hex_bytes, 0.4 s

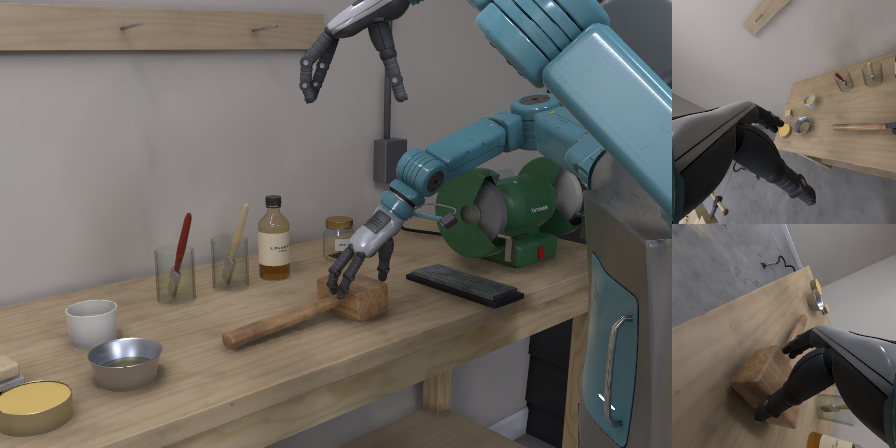R 46 411 1226, -17 94 30, -76 7 -65, 90, tips 15 -6 125, 21 98 126, 4 101 125. L 26 62 969, 0 100 0, 100 0 -8, 96, tips 15 12 123, 21 -106 124, 4 -106 125. Camera 1373, 0 24 97, 100 0 0

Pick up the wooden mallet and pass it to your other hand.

7FF80386080080080069F8048507FD7FF7D97F5801781800800800800800800800000800800800800800800800800800
